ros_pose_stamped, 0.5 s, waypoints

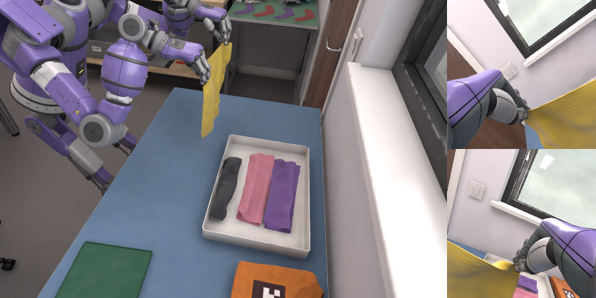R 549 -109 342, 42 18 -89, 90 -11 41, 0, tips 12 41 125, 22 50 126, 4 51 127, -13 47 122. L 555 126 347, 43 -1 -90, -90 2 -43, 0, tips 15 -46 123, 23 -53 126, 5 -44 123, -13 -47 122. Base. Camera 756 -827 762, -14 71 -69, 97 22 3
right_pose: {position: {x: 0.5491, y: -0.1092, z: 0.3419}, orientation: {x: 0.713, y: 0.660, z: 0.222, w: 0.082}}
right_gripper: {position: 0.0000}
right_thumb: {thumb_x: 0.0122, thumb_y: 0.0405, thumb_z: 0.1253}
right_index: {index_x: 0.0219, index_y: 0.0501, index_z: 0.1256}
right_middle: {middle_x: 0.0040, middle_y: 0.0508, middle_z: 0.1274}
right_ring: {ring_x: -0.0127, ring_y: 0.0467, ring_z: 0.1218}
left_pose: {position: {x: 0.5549, y: 0.1264, z: 0.3471}, orientation: {x: -0.682, y: 0.698, z: -0.156, w: 0.152}}
left_gripper: {position: 0.0000}
left_thumb: {thumb_x: 0.0148, thumb_y: -0.0462, thumb_z: 0.1235}
left_index: {index_x: 0.0226, index_y: -0.0525, index_z: 0.1263}
left_middle: {middle_x: 0.0048, middle_y: -0.0435, middle_z: 0.1235}
left_ring: {ring_x: -0.0126, ring_y: -0.0473, ring_z: 0.1221}
base: {forward: 0.0000, left: 0.0000, turn_left: 0.000}

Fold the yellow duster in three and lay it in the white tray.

right_pose: {position: {x: 0.5486, y: -0.1088, z: 0.3422}, orientation: {x: 0.713, y: 0.660, z: 0.222, w: 0.082}}
right_thumb: {thumb_x: 0.0201, thumb_y: 0.0834, thumb_z: 0.1014}
right_index: {index_x: 0.0185, index_y: 0.0271, index_z: 0.1132}
right_middle: {middle_x: 0.0049, middle_y: 0.0353, middle_z: 0.1182}
right_ring: {ring_x: -0.0127, ring_y: 0.0466, ring_z: 0.1218}
left_pose: {position: {x: 0.5544, y: 0.1268, z: 0.3473}, orientation: {x: -0.678, y: 0.703, z: -0.155, w: 0.149}}
left_thumb: {thumb_x: 0.0200, thumb_y: -0.0809, thumb_z: 0.1028}
left_index: {index_x: 0.0184, index_y: -0.0276, index_z: 0.1137}
left_middle: {middle_x: 0.0050, middle_y: -0.0353, middle_z: 0.1183}
left_ring: {ring_x: -0.0126, ring_y: -0.0481, ring_z: 0.1220}
base: {forward: 0.0688, left: -0.0842, turn_left: -0.003}
